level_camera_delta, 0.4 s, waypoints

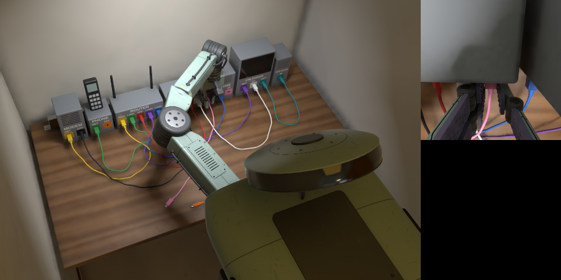R 64 1266 1161, -2 100 3, 92 1 40, 15. Base. Camera 2123, 4 79 61, 100 -6 0

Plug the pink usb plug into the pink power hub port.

R500500501501500500515 B500500500
